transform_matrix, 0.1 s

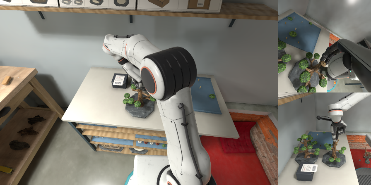R 559 170 224, 1 0 -100, -31 -95 0, 17, tips 21 47 176, 34 86 178, 9 84 178, -14 57 87, -30 57 78. Base. Camera 19 160 786, 65 2 -76, 3 -100 0
matrix: 0.952 -0.307 0.010 0.559 -0.307 -0.952 -0.002 0.170 0.010 -0.001 -1.000 0.224; gripper: 0.017; thumb: 0.021 0.047 0.176; index: 0.034 0.086 0.178; middle: 0.009 0.084 0.178; ring: -0.014 0.057 0.087; little: -0.030 0.057 0.078
base: 0.000 0.000 0.000

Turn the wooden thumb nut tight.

matrix: 0.742 -0.670 0.000 0.561 -0.670 -0.742 0.004 0.169 -0.002 -0.003 -1.000 0.223; gripper: 0.002; thumb: 0.022 0.056 0.174; index: 0.033 0.083 0.177; middle: 0.009 0.079 0.176; ring: -0.014 0.058 0.083; little: -0.030 0.058 0.075
